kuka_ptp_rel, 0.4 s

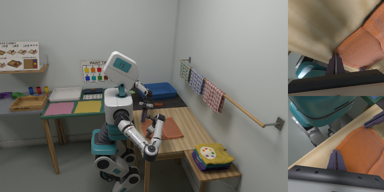R joints 60 60 -58 133 -74 87 118, 263 -134 19, -26 40 -88, 75 65 8, 4. L joints 86 56 -87 132 109 -72 121, 264 96 18, -26 -40 -88, 75 -65 7, 5. Torso joints 208. Base. Camera -33 -1416 1024, 18 88 -44, 98 -18 2

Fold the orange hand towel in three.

R: PTP_REL {A1 3.60, A2 -0.89, A3 1.85, A4 -2.09, A5 4.25, A6 1.95, A7 6.94}
R: GRIP(6.5)
L: PTP_REL {A1 2.70, A2 0.14, A3 2.56, A4 -2.10, A5 4.98, A6 -1.96, A7 4.83}
L: GRIP(6.3)
